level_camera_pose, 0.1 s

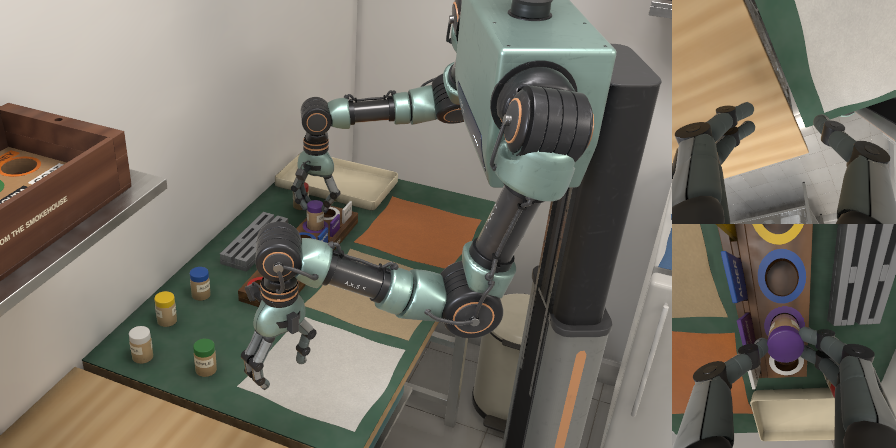R -31 1012 1673, 0 100 0, -91 0 42, 31, tips 0 -24 145, 12 24 146, -12 25 147. L -75 927 1006, 0 100 0, 77 0 63, 66, tips 0 42 146, 12 -41 146, -12 -41 146. Base. Camera 1106, 1 54 84, 100 -2 0
R492753668500600500409500542031t500500500i500500500m500500500 L481732501500600500577500563066t500500500i500500500m500500500 B500500500

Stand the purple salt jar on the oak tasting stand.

R492754668500600500409500542016t500516494i500487496m500487496 Lt500501500
